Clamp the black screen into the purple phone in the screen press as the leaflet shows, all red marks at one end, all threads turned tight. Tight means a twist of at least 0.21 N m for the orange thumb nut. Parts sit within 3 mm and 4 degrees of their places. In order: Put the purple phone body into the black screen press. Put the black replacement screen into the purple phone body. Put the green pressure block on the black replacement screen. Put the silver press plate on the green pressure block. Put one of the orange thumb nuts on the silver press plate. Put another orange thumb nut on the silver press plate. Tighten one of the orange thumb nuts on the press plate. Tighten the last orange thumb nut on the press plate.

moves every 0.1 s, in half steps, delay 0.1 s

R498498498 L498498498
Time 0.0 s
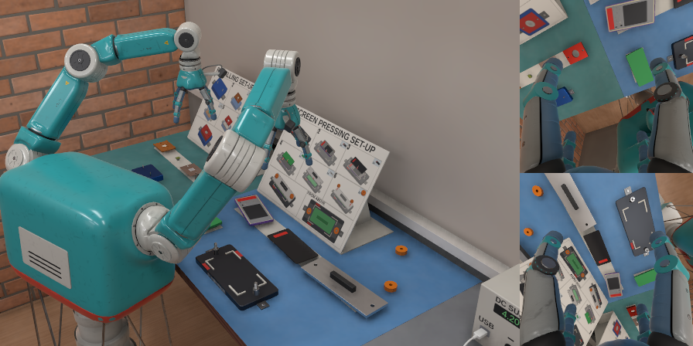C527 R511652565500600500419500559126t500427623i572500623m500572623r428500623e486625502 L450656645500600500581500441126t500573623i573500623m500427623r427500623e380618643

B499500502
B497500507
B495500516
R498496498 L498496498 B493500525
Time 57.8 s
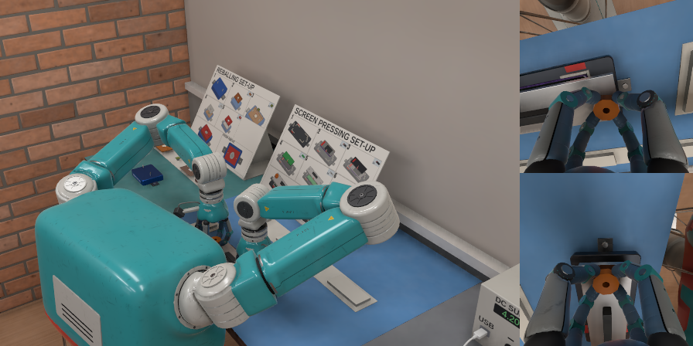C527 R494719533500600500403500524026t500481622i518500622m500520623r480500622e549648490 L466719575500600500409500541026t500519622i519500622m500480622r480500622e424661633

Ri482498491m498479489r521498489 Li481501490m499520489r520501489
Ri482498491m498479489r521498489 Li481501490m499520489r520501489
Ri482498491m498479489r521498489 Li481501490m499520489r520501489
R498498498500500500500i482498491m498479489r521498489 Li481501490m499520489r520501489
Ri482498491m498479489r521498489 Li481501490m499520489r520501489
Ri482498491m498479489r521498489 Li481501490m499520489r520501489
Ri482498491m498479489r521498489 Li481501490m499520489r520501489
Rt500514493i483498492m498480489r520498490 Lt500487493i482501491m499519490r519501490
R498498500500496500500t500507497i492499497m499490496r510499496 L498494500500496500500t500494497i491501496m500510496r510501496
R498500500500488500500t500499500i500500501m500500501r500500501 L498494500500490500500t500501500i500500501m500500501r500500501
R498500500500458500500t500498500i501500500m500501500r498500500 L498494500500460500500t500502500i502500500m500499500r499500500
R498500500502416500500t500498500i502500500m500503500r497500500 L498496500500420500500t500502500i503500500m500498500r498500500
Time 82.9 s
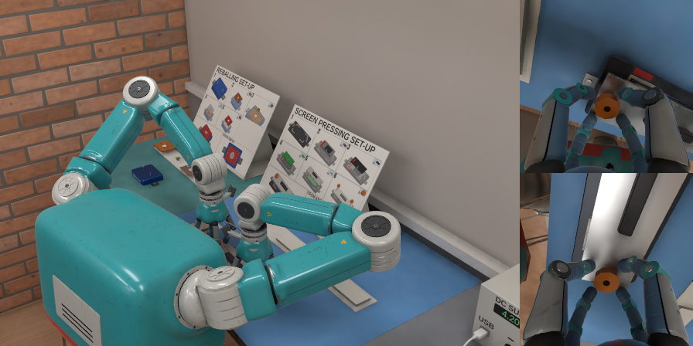C527 R494720533500600500596500527041t500473623i527500623m500527623r473500623e555669495 L466720575500600500591500542041t500527624i527500623m500473623r473500623e420635622

R498498498500398500500 L500498498500384500500
R498498498500398500500e502518504 L498496498500384502500
R498498500500404500500 L498496498500392502500
R500498498500440500500 L500498500500432500500
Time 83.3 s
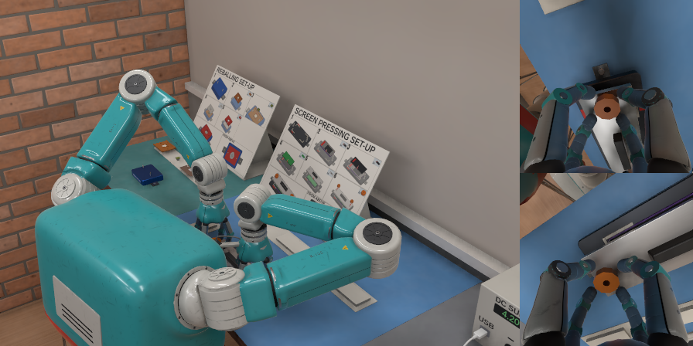C527 R494719533500600500552500585041t500473623i527500623m500527623r473500623e555673496 L466720575500600500527500596041t500527624i527500623m500473623r473500623e420628615

R498498500500478500500 L498498500
R498496500
L498496498500500500500
hold
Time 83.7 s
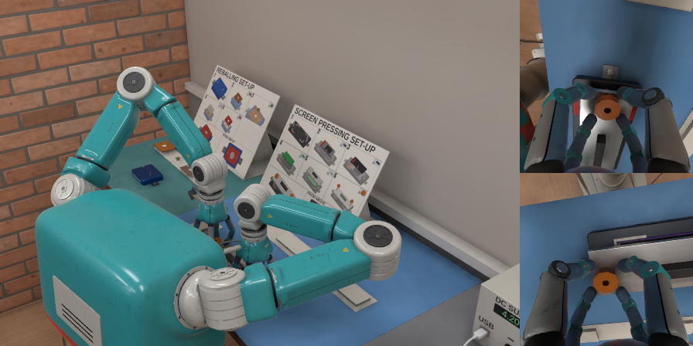C527 R494719533500600500535500593041t500473623i527500623m500527623r473500623e555674496 L466720575500600500508500600041t500527624i527500623m500473623r473500623e419628615

Rt500505500i495500500m500497501r505500500 Lt500495500i496500500m500504500r505500500
R500498500500506500500t500513500i487500500m500489501r513500500 L500498500500506500500t500487500i488500500m500512500r513500500
R500498500500518500500m500488501 L500498500500520500500i488500500m500512500
R500498498500554500500t500503498i496500498m500496498r505500498 L500498498500558500500t500497498i496500498m500504498r504500498
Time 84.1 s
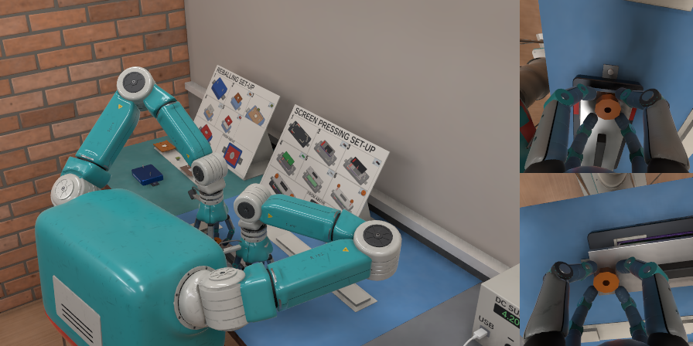C527 R494720533500600500539500592029t500479624i521500624m500522624r479500624e555674496 L466720575500600500511500599028t500521624i521500624m500479624r478500624e419628615

R498498500500590500500t500507495i490500494m500490494r511500494e498480494 L498498498500596498500t500493495i491500495m500509495r512500493e505524522
R498500500500608500500t500513492i482500489m500482489r519500489 L498500498500616498500t500486491i483500490m500516490r520500488
R498496500500610500500t500516492i479500489m500480489r521500488 L498496498500620500500r519500490
R498496498500612500500i480500489 L498496498500622500500t500489494i486500493m500512494r516500492
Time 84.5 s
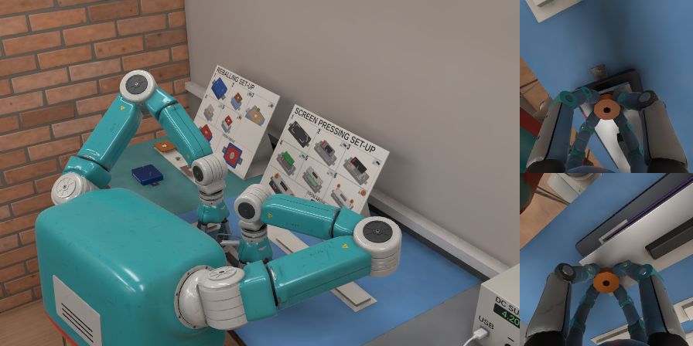C527 R494720533500600500587500550026t500480623i519500622m500520622r480500623e555670495 L466720575500600500572500569025t500520623i520500622m500481622r480500623e420635621

R498496498500612500500e496474494 L498496498500622498500t500487494i485500492m500514493r518500491e503530520
R498496498500612500500t500514493 L498494498500620498500t500489495i487500494m500512495r515500493
R498496498498610500500 L498494498500620500500t500488494i485501492m500514493r518501491
R498496498498610500500 L498496498500620500500t500486493i482501491m500516492r520501490
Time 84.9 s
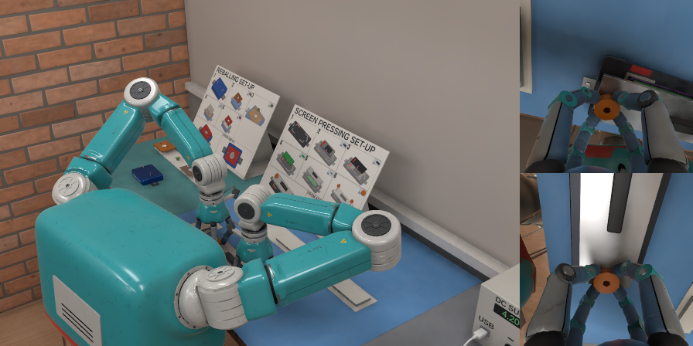C527 R494720533500600500595500470026t500481623i519500622m500520622r481500623e554665494 L466720575500600500599500487026t500520623i520500622m500481622r480500623e421642626

R498496498500612498500e496476496 L498496496500620500500t500485492i481501490m500517491r521501489e503528516
R498496498500612498500 L498494496500620500500t500490495i488501494m500510495r514501493
R498496498500612500500 L498494496500620500500t500489495i486501493m500513494r516501492
R498496498498612500500 L496494498500620500500t500487493i483501491m500515492r519501490e501524514
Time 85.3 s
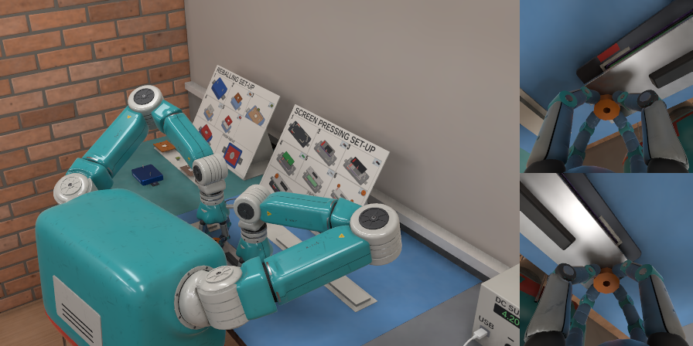C527 R494720533500600500543500410026t500481623i519500622m500520622r481500623e554661493 L466720575500600500553500415026t500520622i520500622m500481622r480500623e422648629

R498496498498612500500 L496494498500620498500t500486493i481501490m500518491r521501489
R498496498500610500500e492476496 L496496498500620498500i481501490r521501489
R498496498500610500500 L496494498500620500500i481501490m500517491r521501489
R498496498498612500500 L496494498500622500500i481501490r520501489e504522506
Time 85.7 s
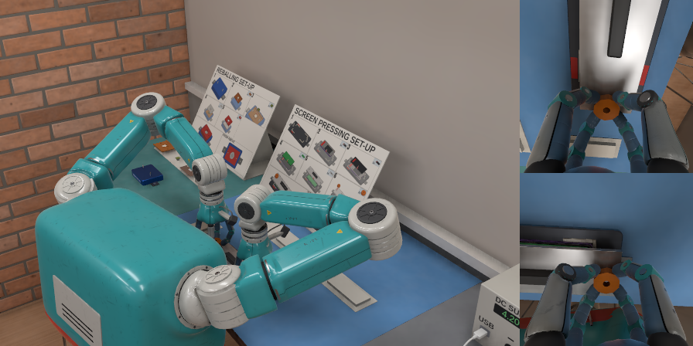C527 R494720533500600500464500407026t500481623i519500622m500520622r481500623e552656492 L466721575500600500468500405025t500520622i520500622m500481622r480500623e423654632

R498496498498612500500 L496494498500622500500i481501490r520501489
R498496498498612498500 L496494498500620500500i481501490r520501489
R498496498498614498500e490476497 L496494498500622500500i481501490r520501489e506522506
R498496498500614500500i481499490r521499488 L496494498502622500500i481502490r520502489
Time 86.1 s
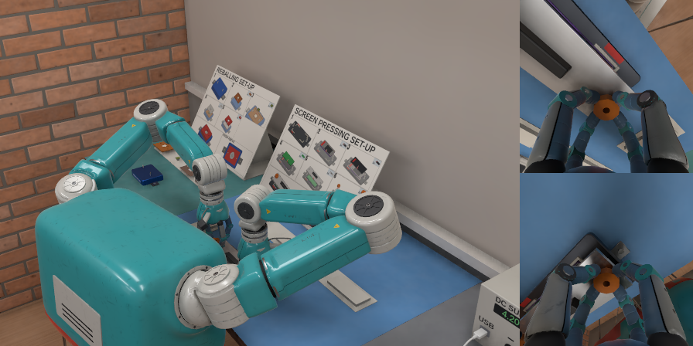C527 R494720533500600500407500463025t500481622i519500622m500520622r480500623e551652492 L466721575500600500406500465025t500519622i520500622m500481622r480500622e423659633

R498496498500606500500i480499489r521499488 L498494498502614500500i481502490r520502489
R498496498500568500500i480499489r521499488 L498494498500572500500i482502491m500518491r520502489
R496496500500528500500i480499489r522499488 Li482502491r520502489
Ri480499489r521499488 Li482502491r520502490
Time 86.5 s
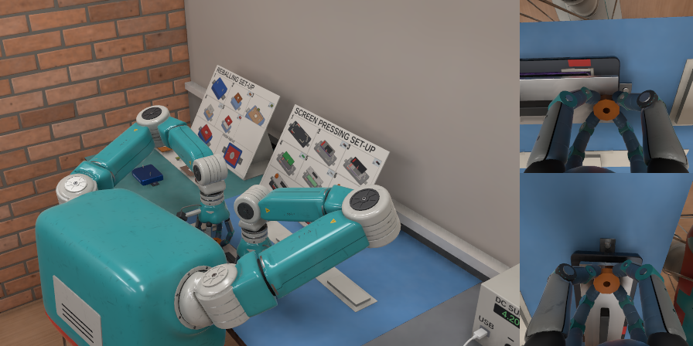C527 R494720533500600500402500521025t500481622i519500622m500520622r481500622e550650491 L466721575500600500404500528026t500519622i519500622m500480622r481500622e424662634

Ri480499489r521499489 L498494498500504500500i482502491r520502490
Ri480499489r521499489 Li482502491r520502490
Ri480499489r521499489 Li482502491r520502490
Ri480499489r521499489 Li482502491r520502489
Ri480499489r521499489 Li482502491r520502489
Ri480499489r521499489 Li482502491r520502489
Ri480498489r521498489 L496492498i482502491r520502489
Ri480498489r521498489 Li482502491r520502489
Ri480498489r521498489 Li482502491m500519490r520502489
Ri480498489r521498489 Li482502491r520502489
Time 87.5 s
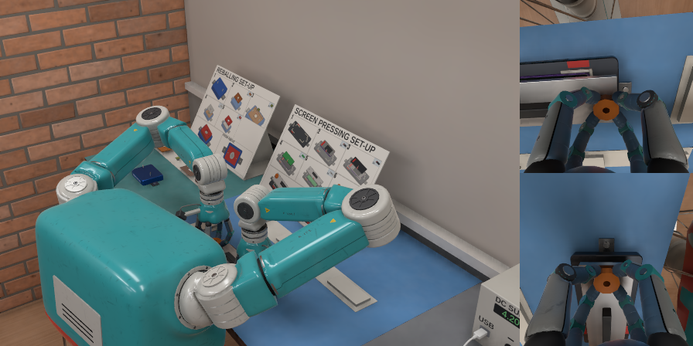C527 R494720533500600500402500521025t500481622i519500622m500520622r481500622e550650491 L466721575500600500404500528026t500519622i519500622m500480622r481500622e424662634

Ri480498489r521498489 Li482502491r520502489
R498496498500502500500t500507497i489499495m500490496r511499495 L498492498500502500500t500493497i491501496m500510496r510501495
R498494498500498500500t500501500i499500500m500499500r501500500 L498492498500500500500t500499500i499500500m500501500r501500500
R498488498500498500500t500499500i501500500m500501500r499500500 L498486498500498500500t500501500i501500500m500499500r499500500
R498480498t500498500i502500500m500503500r498500500 L496476498t500503500i502500500m500498500r498500500e494480498
R500460500t500497499i503500499m500503499r497500499 L498458500t500504499i504500499m500497499r497500499
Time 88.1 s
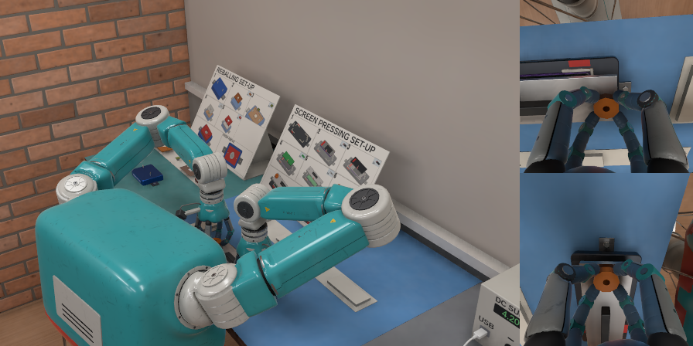C527 R494718533500600500402500520030t500479623i521500623m500522623r478500623e550649490 L466718575500600499404500527030t500521623i521500622m500478623r478500623e423660633

R502436500t500492500i508500500m500508500r492500500 L500436502t500508500i508500500m500492500r492500500
R514418503t500484500i516500500m500516500r484500500 L507420510t500516501i517500501m500484501r483500501
R530406506t500483501i518500501m500517501r483500501 L519406521t500516501i517500501m500483501r483500501
R538414508t500488500r487500500 L523414529502500500500t500512500
